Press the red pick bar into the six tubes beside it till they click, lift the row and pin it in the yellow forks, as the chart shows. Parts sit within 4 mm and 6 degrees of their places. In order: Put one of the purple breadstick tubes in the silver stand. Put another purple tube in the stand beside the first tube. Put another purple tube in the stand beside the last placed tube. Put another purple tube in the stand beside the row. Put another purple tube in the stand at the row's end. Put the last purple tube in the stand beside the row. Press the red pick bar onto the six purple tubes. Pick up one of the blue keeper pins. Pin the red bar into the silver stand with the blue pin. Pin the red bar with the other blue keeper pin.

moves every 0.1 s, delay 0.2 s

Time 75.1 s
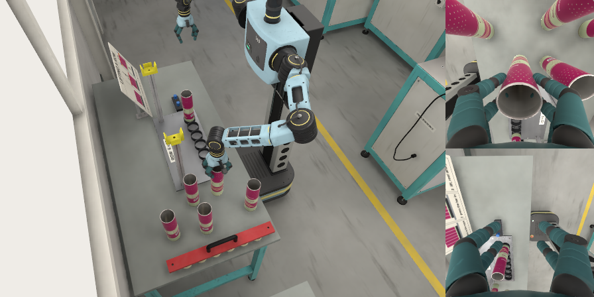C554 R451750615500600500593500536059t519462631i519538631m481538631r481462631e512689662 L494776425499600500407499464039t519527630i519472631m481473631r481527631e566695416

L480498561t499486496i500524492m500522492r500478493
L481499562t499485496m500523492
L481499562
L481499562
L480499561e451497521
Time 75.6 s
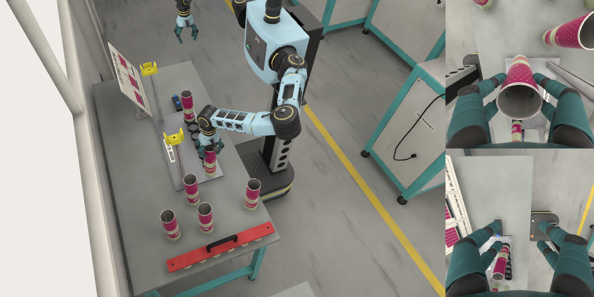C554 R451750615500600500593500536059t519462631i519538631m481538631r481462631e512689662 L485774448500600499407499464039t519527630i519472631m481473631r481527630e551693418

L480499561
L481499561
L481499561
L481499561
L481499561
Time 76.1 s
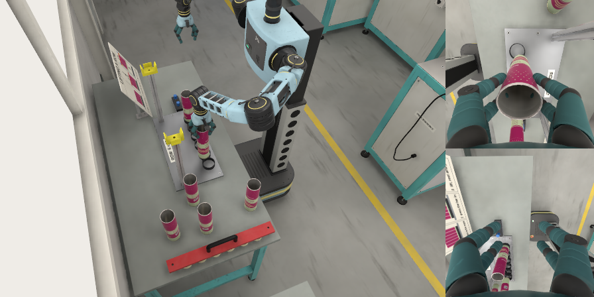C554 R451750616500600500593500536059t519462631i519538631m481538631r481462631e512689662 L476774475500600499407500464039t519527630i519472631m481473631r481527630e530692427

L481499561
L481499561e464504545
L481499561e467504548
L481499559
L483500553
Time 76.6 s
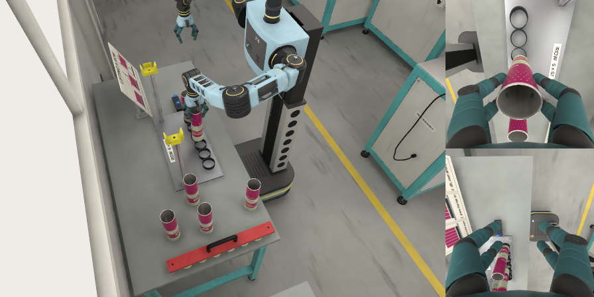C554 R451750616500600500593500536059t519462631i519538631m481538631r481462631e512689662 L467774501500600499407500464039t519527630i519472631m481473631r481527630e511694444

L486503543
L491508528
L495512515
L498510505
hold
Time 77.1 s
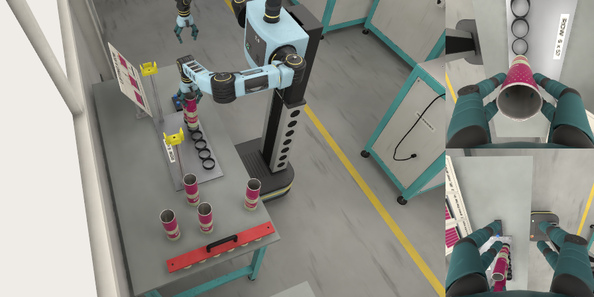C554 R451750616500600500593500536059t519462631i519538631m481538631r481462631e512689662 L460775523500600499407500464039t519527630i519472631m481473631r481527630e502697462

L501501499
hold
hold
Lt499486497i501524492m501523492r501478493
hold
